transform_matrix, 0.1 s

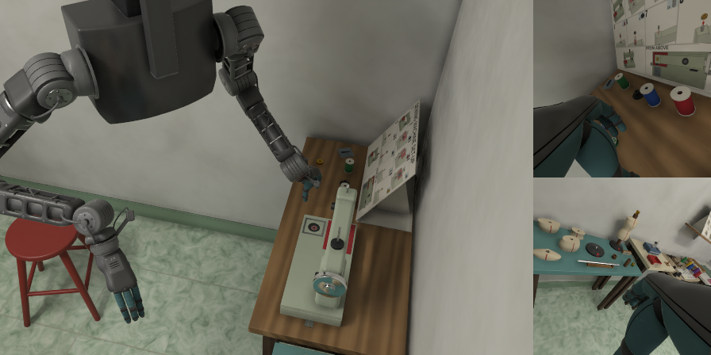R 373 -258 269, 0 0 -100, 100 -1 0, 96, tips 15 -12 123, 21 106 124, 4 106 125, -13 107 122. L 135 464 64, -1 3 -100, 48 -88 -3, 63, tips 15 -8 125, 23 -85 126, 6 -86 126, -10 -40 66. Base. Camera 1165 -375 1355, -62 39 -68, 52 85 2
right matrix: 0.007 1.000 -0.002 0.373 1.000 -0.007 0.001 -0.258 0.001 -0.002 -1.000 0.269; gripper: 0.096; thumb: 0.015 -0.012 0.123; index: 0.021 0.106 0.124; middle: 0.004 0.106 0.125; ring: -0.013 0.107 0.122
left matrix: 0.879 0.477 -0.008 0.135 0.477 -0.878 0.033 0.464 0.009 -0.033 -0.999 0.064; gripper: 0.063; thumb: 0.015 -0.008 0.125; index: 0.023 -0.085 0.126; middle: 0.006 -0.086 0.126; ring: -0.010 -0.040 0.066
base: 0.000 0.000 0.000

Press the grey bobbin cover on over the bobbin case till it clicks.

left matrix: 0.814 0.580 -0.019 0.102 0.580 -0.813 0.038 0.509 0.007 -0.042 -0.999 0.065; gripper: 0.043; thumb: 0.015 -0.019 0.125; index: 0.023 -0.074 0.126; middle: 0.006 -0.074 0.126; ring: -0.010 -0.040 0.065
